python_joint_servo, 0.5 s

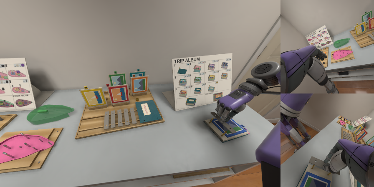R joints 88 116 -81 97 140 -80 -98, 224 -489 93, -14 6 -99, 33 94 1, 0, tips 14 37 124, 17 55 126, 6 44 63, -10 42 56. L joints 98 119 -23 125 116 -85 20, 290 380 362, 0 0 -100, -100 0 0, 96, tips 15 12 123, 21 -106 124, 4 -106 125, -13 -107 122. Torso joints 379. Base. Head -29 39. Camera 177 -42 450, 68 -38 -63, -49 -87 0
right.servo_j([1.531, 2.019, -1.412, 1.695, 2.441, -1.392, -1.716])
right.gripper.move(0.000)
right.move_thumb(0.014, 0.037, 0.124)
right.move_index(0.017, 0.055, 0.126)
right.move_middle(0.006, 0.044, 0.063)
right.move_ring(-0.010, 0.042, 0.056)
left.servo_j([1.708, 2.077, -0.397, 2.185, 2.030, -1.478, 0.358])
left.gripper.move(0.096)
left.move_thumb(0.015, 0.012, 0.123)
left.move_index(0.021, -0.106, 0.124)
left.move_middle(0.004, -0.106, 0.125)
left.move_ring(-0.013, -0.107, 0.122)
torso.move(0.379)
base.move(0.000, 0.000, 0.000)
head.move(-0.511, 0.676)

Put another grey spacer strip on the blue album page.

right.servo_j([1.525, 2.001, -1.439, 1.694, 2.431, -1.358, -1.727])
right.move_thumb(0.016, 0.045, 0.122)
right.move_index(0.018, 0.047, 0.123)
